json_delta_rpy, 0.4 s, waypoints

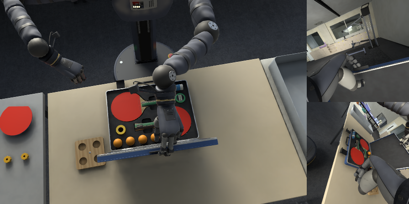R 416 -328 147, 17 0 -99, 33 94 6, 0, tips 21 44 80, 18 48 125, 6 44 75, -10 40 66, -22 38 59. L 800 -23 330, 46 -25 -85, -88 -23 -41, 43, tips 15 -18 124, 24 -75 125, 7 -78 126, -10 -40 66, -22 -39 59. Base. Camera 985 -53 1138, -39 3 -92, 13 99 -2

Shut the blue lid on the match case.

{"right": {"position": {"x": -0.6, "y": 0.3, "z": -0.1}, "thumb": {"thumb_x": 0.3, "thumb_y": 0.2, "thumb_z": 0.5}, "index": {"index_x": 0.0, "index_y": 0.5, "index_z": 0.1}, "middle": {"middle_x": 0.0, "middle_y": 0.2, "middle_z": 0.3}, "ring": {"ring_x": -0.2, "ring_y": -0.7, "ring_z": 0.5}, "little": {"little_x": 0.0, "little_y": 0.0, "little_z": -0.1}}, "left": {"position": {"x": -71.5, "y": -5.2, "z": 8.8}, "rotation": {"roll": 2.9, "pitch": 3.2, "yaw": -5.2}, "grip": 0.44, "thumb": {"thumb_x": 0.1, "thumb_y": 0.2, "thumb_z": 0.0}, "index": {"index_x": 0.2, "index_y": 0.8, "index_z": 0.0}, "middle": {"middle_x": -1.1, "middle_y": 2.4, "middle_z": -0.6}, "ring": {"ring_x": 0.0, "ring_y": 0.1, "ring_z": 0.0}, "little": {"little_x": 0.2, "little_y": 0.0, "little_z": 0.0}}}
